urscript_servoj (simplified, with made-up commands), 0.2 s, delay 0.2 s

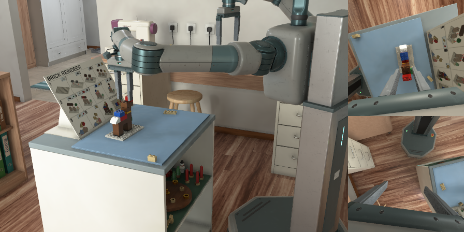R joints 116 33 -89 110 -64 97 -102, 507 -127 330, 0 0 -100, 0 100 0, 128. L joints 106 71 -101 99 96 -93 -46, 554 506 170, 0 0 -100, 96 28 0, 44. Torso joints 590. Camera -719 1439 685, 67 -65 -36, -70 -72 -2
right: servoj([2.0332, 0.5815, -1.5489, 1.9128, -1.1124, 1.6951, -1.7765])
right: rq_move(0)
left: servoj([1.8468, 1.2338, -1.7549, 1.7257, 1.6671, -1.6287, -0.8023])
left: rq_move(167)
set_torso([0.590])

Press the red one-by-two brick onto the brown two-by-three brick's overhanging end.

left: servoj([1.8404, 1.2344, -1.7565, 1.7248, 1.6649, -1.6221, -0.8040])
left: rq_move(240)
